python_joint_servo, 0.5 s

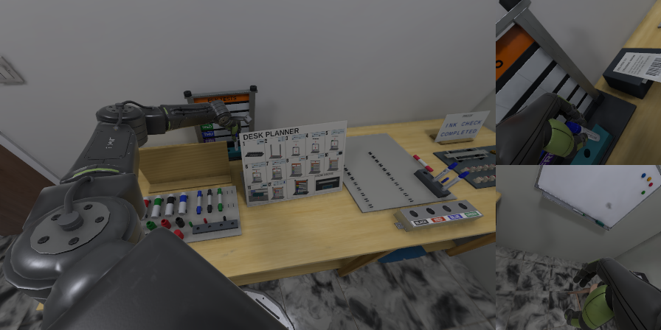R joints 94 69 -61 66 41 -104 56, 458 -657 415, -1 -1 -100, 23 -97 1, 46, tips 15 16 124, 24 77 126, 7 77 126, -10 40 66, -22 39 60. L joints 77 60 -94 72 61 -43 47, 596 460 125, 2 -1 -100, -94 -33 -1, 7, tips 15 -35 124, 24 -56 125, 6 -58 125, -10 -43 56, -22 -41 51. Torso joints 468. Base. Head 34 48. Camera 88 44 655, 55 38 -74, 56 -83 0
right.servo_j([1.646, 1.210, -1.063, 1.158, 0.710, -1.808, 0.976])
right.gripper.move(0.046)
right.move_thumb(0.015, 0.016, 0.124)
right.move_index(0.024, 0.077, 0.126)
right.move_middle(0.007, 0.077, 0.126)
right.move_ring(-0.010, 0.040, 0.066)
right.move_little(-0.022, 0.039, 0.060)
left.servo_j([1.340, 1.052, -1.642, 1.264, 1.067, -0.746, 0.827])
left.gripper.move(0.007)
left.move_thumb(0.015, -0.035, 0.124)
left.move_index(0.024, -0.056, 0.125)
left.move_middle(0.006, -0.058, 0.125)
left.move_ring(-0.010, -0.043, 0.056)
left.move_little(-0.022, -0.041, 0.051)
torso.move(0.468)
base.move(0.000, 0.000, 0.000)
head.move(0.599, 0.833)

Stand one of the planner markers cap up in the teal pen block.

right.servo_j([1.646, 1.210, -1.063, 1.157, 0.710, -1.807, 0.976])
right.move_thumb(0.015, 0.017, 0.124)
right.move_middle(0.006, 0.077, 0.126)
right.move_little(-0.021, 0.039, 0.060)
left.servo_j([1.339, 1.052, -1.644, 1.263, 1.066, -0.745, 0.828])
left.gripper.move(0.022)
left.move_thumb(0.015, -0.025, 0.124)
left.move_index(0.025, -0.066, 0.125)
left.move_middle(0.006, -0.067, 0.125)
left.move_ring(-0.010, -0.042, 0.058)
left.move_little(-0.021, -0.041, 0.052)
